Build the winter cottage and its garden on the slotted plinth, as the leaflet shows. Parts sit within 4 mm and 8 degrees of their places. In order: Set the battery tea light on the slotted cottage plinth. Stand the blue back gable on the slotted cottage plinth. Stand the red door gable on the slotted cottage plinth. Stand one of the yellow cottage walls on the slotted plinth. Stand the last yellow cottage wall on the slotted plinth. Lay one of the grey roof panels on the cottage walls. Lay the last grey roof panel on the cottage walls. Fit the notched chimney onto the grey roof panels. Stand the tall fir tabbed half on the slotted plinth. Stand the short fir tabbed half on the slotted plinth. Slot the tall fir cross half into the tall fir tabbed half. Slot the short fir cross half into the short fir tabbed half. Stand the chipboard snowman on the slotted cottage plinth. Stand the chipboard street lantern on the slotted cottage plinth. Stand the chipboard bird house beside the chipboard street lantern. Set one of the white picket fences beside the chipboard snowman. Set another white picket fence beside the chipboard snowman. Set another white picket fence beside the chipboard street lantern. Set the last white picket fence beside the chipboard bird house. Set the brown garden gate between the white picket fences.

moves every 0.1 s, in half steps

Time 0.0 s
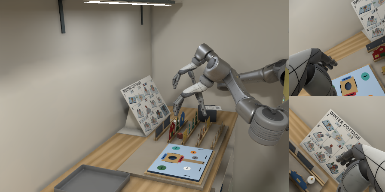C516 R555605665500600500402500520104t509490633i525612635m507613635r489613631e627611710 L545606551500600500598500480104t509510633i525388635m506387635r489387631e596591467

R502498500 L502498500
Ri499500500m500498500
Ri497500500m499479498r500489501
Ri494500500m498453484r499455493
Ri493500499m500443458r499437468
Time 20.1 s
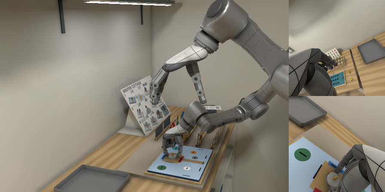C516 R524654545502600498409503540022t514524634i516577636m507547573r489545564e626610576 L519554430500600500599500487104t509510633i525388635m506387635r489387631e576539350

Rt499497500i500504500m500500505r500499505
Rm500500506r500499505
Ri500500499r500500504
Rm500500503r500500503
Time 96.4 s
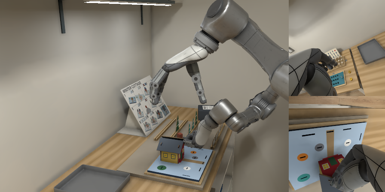C516 R539637544437536569474573437000t517543634i518558635m507549568r488547560e637612580 L519554430500600500599500487104t509510633i525388635m506387635r489387631e576539350

Rt499509497
Rt499508497
Rt499508497
Rt499508497
R502500500500502500500t499509497
R500502498506502499500t499509497
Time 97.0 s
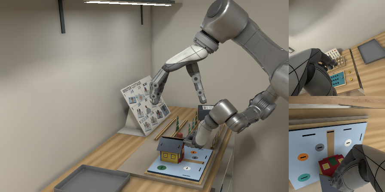C516 R539637544438536569473574438000t517543634i518558635m507549568r488547560e637612580 L519554430500600500599500487104t509510633i525388635m506387635r489387631e576539350

R500504498512502497500t499509497
R500504498513500495500t499509497
R501502496513500495500t499509497
R501500498t499509497
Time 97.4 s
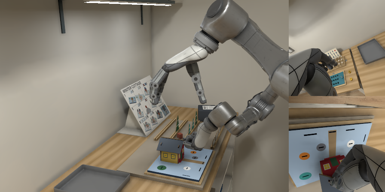C516 R539638543439532573475580445000t517543634i518558635m507549568r488547560e634612577 L519554430500600500599500487104t509510633i525388635m506387635r489387631e576539350

R502500500504500499500t499506498i501493498
Rt500502499i501498499
Rt500499500i500501500
hold
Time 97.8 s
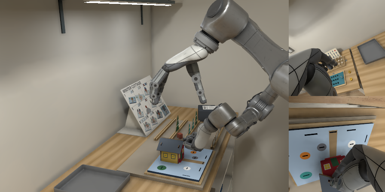C516 R539638543439531573476581446000t517542634i518559635m507549568r488547560e633612577 L519554430500600500599500487104t509510633i525388635m506387635r489387631e576539350

Rt500499500
Ri500501500
Rt499497500i499503500
Rt499495500i499506500m500499503r500499503
Rm500500505r501497507
